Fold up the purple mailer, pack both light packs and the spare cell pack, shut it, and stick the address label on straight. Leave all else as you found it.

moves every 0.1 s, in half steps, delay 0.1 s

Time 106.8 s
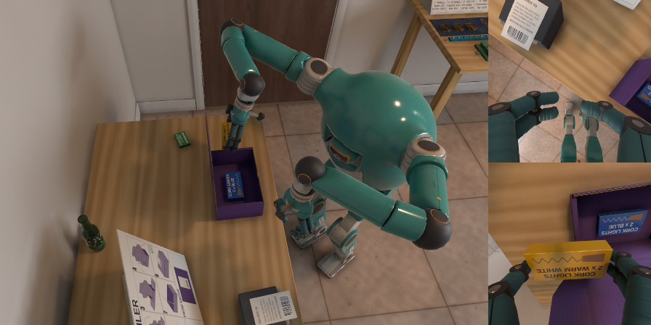C552 R493761475471596498508500400104t500438646i512560647m488560646e490709548 L535750385489599491437500577028t500523629i512478630m488478631e608702359

R517514389500492500500e471510379
R517514389500492500500
R515510396498494501500
R510506434498496501500
R503502476
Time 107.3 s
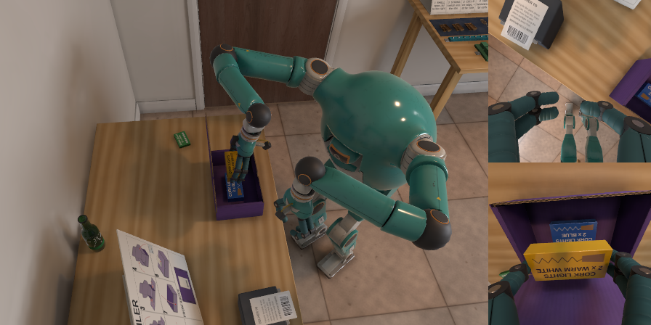C552 R497764449471596497513501401104t500438646i512560647m488560646e486711522 L535750385489599491437500577028t500523629i512478630m488478631e608702359

hold
hold
hold
hold
R502530499
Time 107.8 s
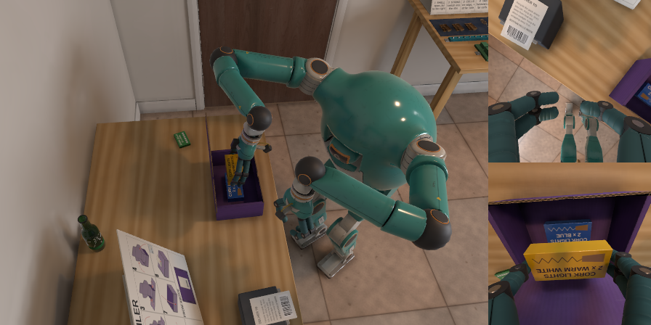C552 R497764448471596496514500401104t500438646i512560647m488560646e486712519 L535750385489599491437500577028t500523629i512478630m488478631e608702359

R502560499
R500574500
R500572500
R500558500e497524497
R500536500t500507501i500495501m500493501e498510501
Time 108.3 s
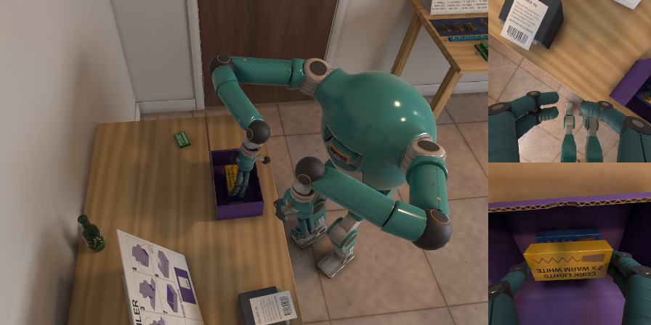C552 R497782448471596496514500401104t500438646i512560647m488560646e485720518 L535750385489599491437500577028t500523629i512478630m488478631e608702359

R500518500t500502500i500498500m500498500
Rt500499500i500501500m500501500
Rt500498500i500502500m500502500
R500500500t500497500i500503500m500503500
Rt500496500i500504500m500504500
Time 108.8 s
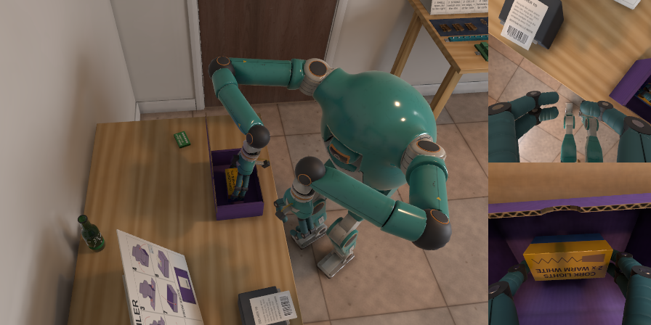C552 R497784448471596496514500401109t500435645i512562647m488562646e484721518 L535750385489599491437500577028t500523629i512478630m488478631e608702359

Rt500493500i500507500m500508500
Rt500495500i500506500
Ri500504500
hold
hold
hold
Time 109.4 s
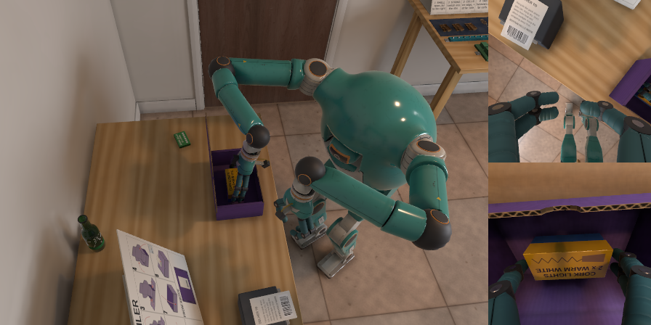C552 R497784448471596496514500401124t500429645i512570647m488570646e484721518 L535750385489599491437500577028t500523629i512478630m488478631e608702359

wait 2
R500454500
R501408502t500506500i500496500m500495500
R502390512499504498500t500513500i500488500m500487500
R502398527499512496500t500512500i500488500m500487500
R503402541499520496500t500509500i500489500m500488500
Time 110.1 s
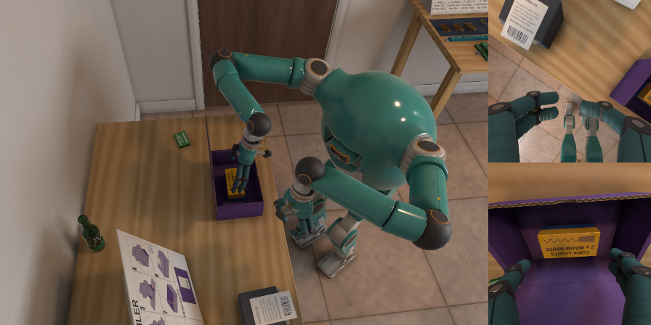C552 R497769449471596496513500401113t500435645i512565647m488565647e485714520 L535750385489599491437500577028t500523629i512478630m488478631e608702359

R503406549499524496500t500505500i500489500m500487500e515448539
R503404554499526496500t500504500i500488500m500487500e518446543
R503404556499528496500t500505500i500489500m500495500e523444545
R503408556499528496500t500507500i500496500m500495500e528442548
R500412557499526496500t500509500i500497500e530448547
